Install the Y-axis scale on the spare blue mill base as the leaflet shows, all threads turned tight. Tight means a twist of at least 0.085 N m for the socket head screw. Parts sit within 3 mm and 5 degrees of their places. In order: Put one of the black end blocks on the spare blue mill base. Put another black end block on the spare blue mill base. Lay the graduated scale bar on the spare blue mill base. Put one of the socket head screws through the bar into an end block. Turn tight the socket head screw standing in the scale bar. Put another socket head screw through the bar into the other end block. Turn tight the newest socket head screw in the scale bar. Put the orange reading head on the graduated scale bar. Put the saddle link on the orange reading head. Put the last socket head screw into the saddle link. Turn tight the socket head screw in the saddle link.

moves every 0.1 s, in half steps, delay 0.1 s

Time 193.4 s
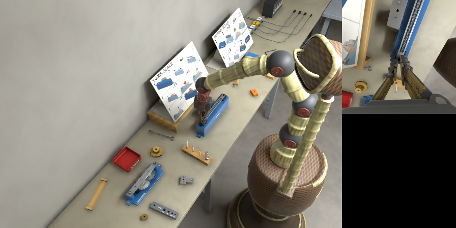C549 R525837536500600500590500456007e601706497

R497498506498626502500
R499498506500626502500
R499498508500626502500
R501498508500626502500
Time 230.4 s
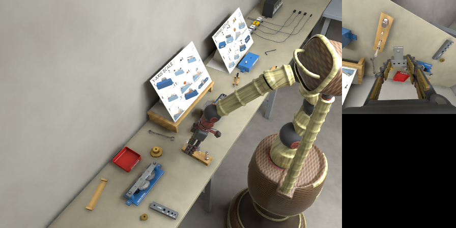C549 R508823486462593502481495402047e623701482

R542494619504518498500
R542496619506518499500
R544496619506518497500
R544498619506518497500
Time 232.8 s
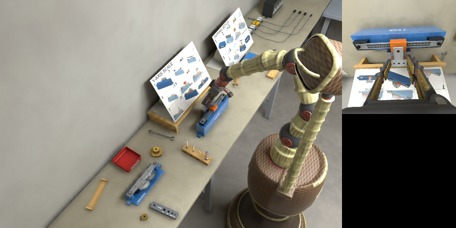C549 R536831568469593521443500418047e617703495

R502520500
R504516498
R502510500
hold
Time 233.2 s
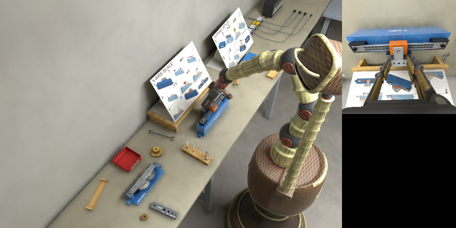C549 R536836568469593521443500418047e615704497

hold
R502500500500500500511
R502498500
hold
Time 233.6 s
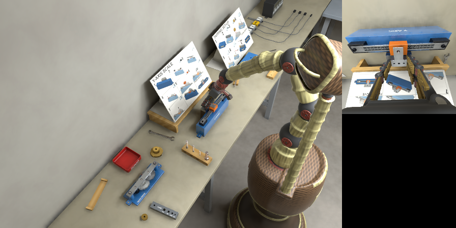C549 R536836568469593521443500418047e615704498

hold
hold
hold
hold
hold
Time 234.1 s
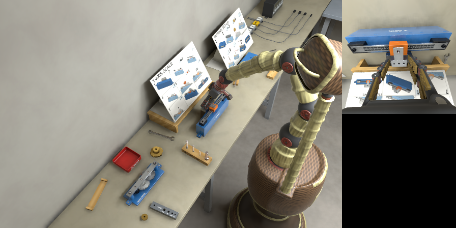C549 R536836568469593521443500418058e615704498

hold
R504472500500500500497
R510450505500502500466
R536436526502506498500
R564446547502510496463
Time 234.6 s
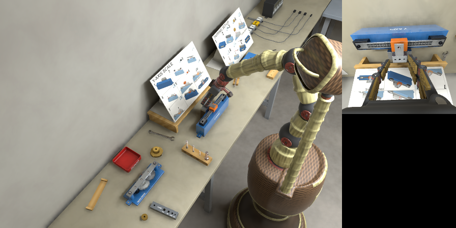C549 R538829570470593522441500419052e619703494

R583460569505510494500
R595480576505510492500
R598492580507510493500
R598492580509510491500
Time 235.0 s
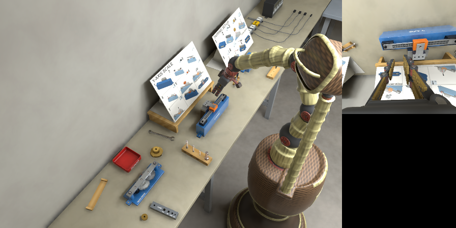C549 R553824582474593526437504422023e623702493

R599492578509510491500
R601494579509508491500
R601496579509508491500
R601496579507508489500
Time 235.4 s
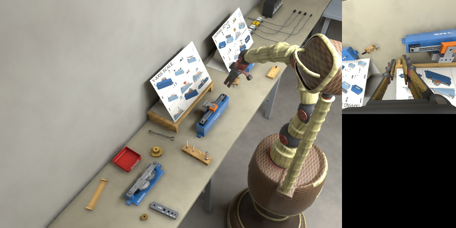C549 R572822598480592532433511426020e625702496

R599496578507506489500
R599498576507504491500
R599498576507504491500
R599498576505504490500
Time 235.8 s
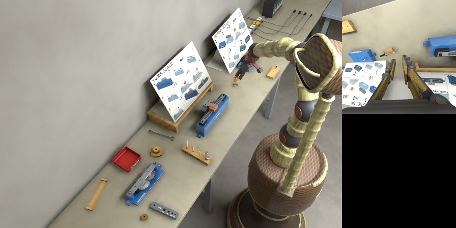C549 R594822616487592537432518429020e626703504

R599498578505504490500
R599498578505504490500
R599498576503502490500
R597500574501502490500
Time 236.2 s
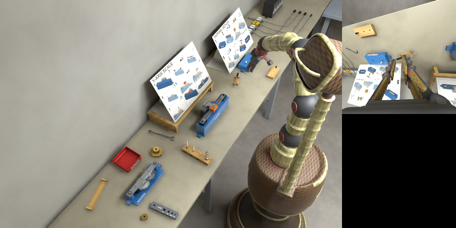C549 R613822632492592539432523431020e629705515

R597502574497500492500
R597502576495500491500
R599502576493498491500
R597504574491496491500
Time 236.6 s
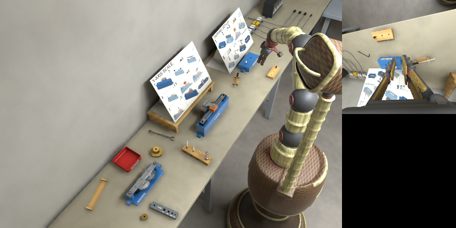C549 R630823645496593535433524430020e632709525

R597502574489496493500
R595508572487496493500
R591522570482494494500
R584542563479492494500
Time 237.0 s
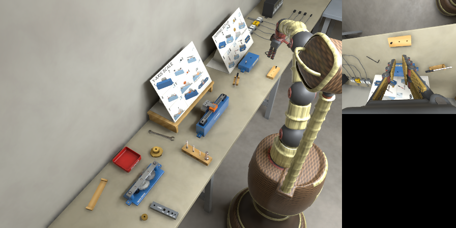C549 R652825662499597524437518425020e640721547

R562566547470492495500
R538582526468492497500
R517578510474494499500
R508562501484496500500
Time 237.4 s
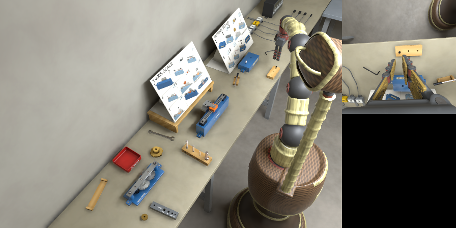C549 R661839669500600505441504419020e645735564

R502540498492498499500
R500528496
hold
R500504496502500500500
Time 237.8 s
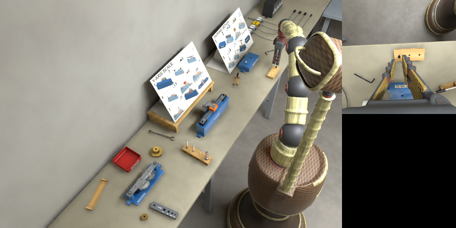C549 R661848670500600499442500418020e646744571

hold
hold
R500496498
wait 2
R498496496
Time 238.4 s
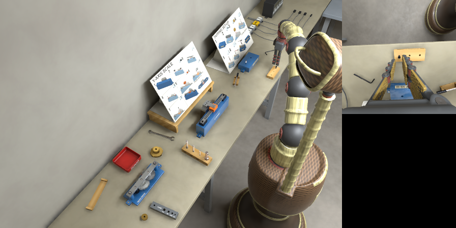C549 R661848670500600500442500418020e646744571

hold
hold
hold
R500512496
R500528496
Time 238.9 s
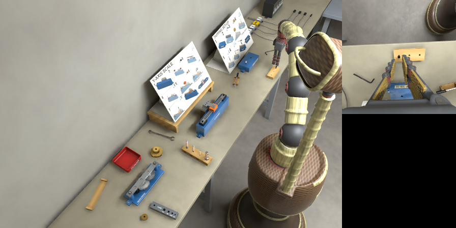C549 R661848670500600500442500418020e646744570

R500536496
R502526498
R502512498
R500502496
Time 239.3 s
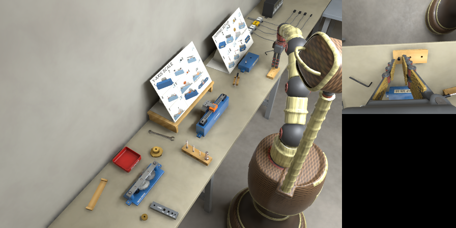C549 R661855670500600500442500418020e646747572

hold
R500496496500500500480
hold
hold
